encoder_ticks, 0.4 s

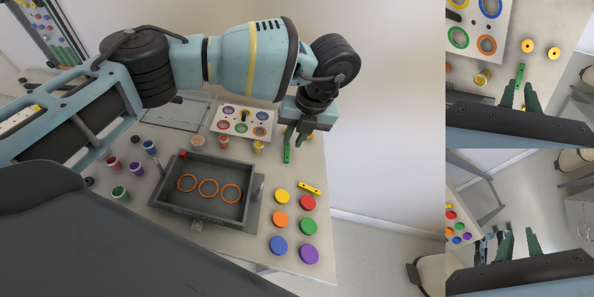R joints 135 80 -78 128 106 -107 51, 373 -366 182, 0 0 -100, 0 -100 0, 26. L joints 123 6 -90 74 -90 90 78, 557 -15 58, 0 0 -100, 18 -98 0, 20. Torso joints 316. Base. Camera 210 30 427, 55 24 -80, 40 -91 0
3583,2953,1156,3501,3257,834,2625,26,3445,2119,1024,2892,1021,3068,2941,20,316,0,0,2048

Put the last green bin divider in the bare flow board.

3583,2953,1156,3501,3257,834,2625,26,3440,2119,1020,2890,1018,3065,2945,20,316,0,0,2048
